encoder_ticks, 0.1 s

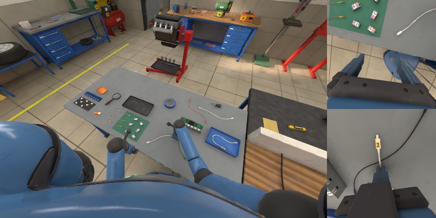R joints -26 8 83 0 -91 137, 446 -36 13, 0 0 -100, -93 36 0, 3. L joints 16 -32 141 1 -94 149, 277 266 143, 24 4 -97, -25 -96 -11, 94. Torso joints 816. Base. Camera 102 12 873, 58 10 -81, 16 -99 0
1750,2143,2991,2045,1011,3608,3,2227,1678,3651,2063,974,3743,94,816,0,0,2048

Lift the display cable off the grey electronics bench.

1749,2139,3016,2046,993,3609,0,2217,1691,3661,2095,969,3688,54,817,0,0,2048
